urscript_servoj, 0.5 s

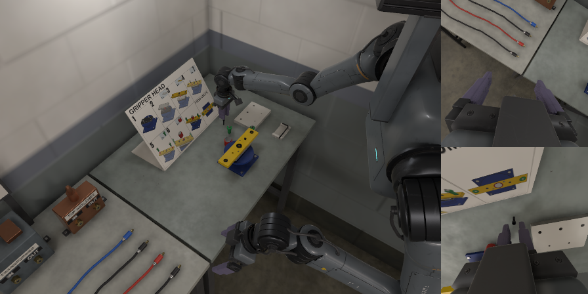R joints 32 16 18 43 -17 -79 15, 558 -476 68, 0 0 -100, -39 -92 0, 21. L joints -22 7 -7 136 10 -79 0, 399 237 255, 57 0 -82, 0 -100 0, 94. Torso joints 642. Base. Camera 321 598 1116, 15 -64 -76, -97 -23 0
servoj([0.5653, 0.2855, 0.3169, 0.7506, -0.2949, -1.3701, 0.2705]) # right
rq_move(199) # right
servoj([-0.3859, 0.1254, -0.1166, 2.3801, 0.1692, -1.3846, 0.0005]) # left
rq_move(0) # left
set_torso([0.642])
set_base([0.000, 0.000, 0.0000])

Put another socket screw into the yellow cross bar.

servoj([0.6206, 0.3025, 0.2685, 0.5783, -0.2491, -1.2460, 0.2436]) # right
set_base([0.000, 0.000, -0.0001])
